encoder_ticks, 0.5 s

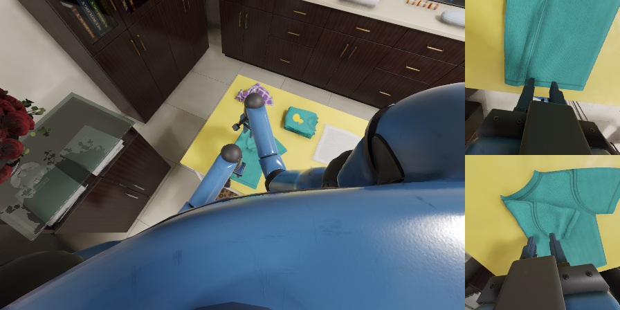R joints 3 10 98 0 -108 57, 492 -238 897, 0 0 -100, -87 -49 0, 29. L joints -52 6 98 3 -101 8, 323 -107 871, 0 -7 -100, -70 -72 5, 32. Torso joints 740. Base. Camera 87 -16 1647, 38 -13 -91, -31 -95 0
2087,2161,3162,2049,821,2696,29,1459,2118,3163,2077,899,2141,32,740,0,0,2048

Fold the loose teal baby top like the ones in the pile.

2081,2162,3161,2047,820,2702,29,1464,2114,3168,2080,899,2137,32,740,-31,-65,1975
